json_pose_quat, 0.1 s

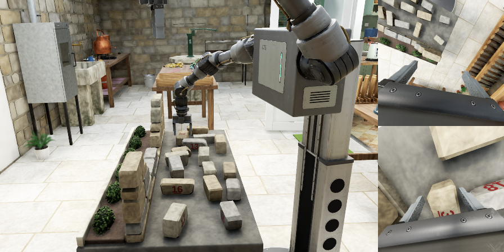R 348 -734 46, -1 0 -100, -95 30 0, 86. L 544 140 671, 0 0 -100, 0 100 0, 110. Base. Camera 629 1059 702, -17 -93 -32, -98 19 -3
{"right": {"position": [0.348, -0.734, 0.046], "rotation": [0.003, 0.591, -0.807, 0.000], "gripper": 0.086}, "left": {"position": [0.544, 0.140, 0.671], "rotation": [0.000, 0.000, -1.000, 0.000], "gripper": 0.110}, "base": [0.000, 0.000, 0.000]}

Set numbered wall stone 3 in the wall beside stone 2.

{"right": {"position": [0.350, -0.729, 0.045], "rotation": [0.003, 0.590, -0.807, -0.001]}, "left": {"position": [0.544, 0.141, 0.671]}}
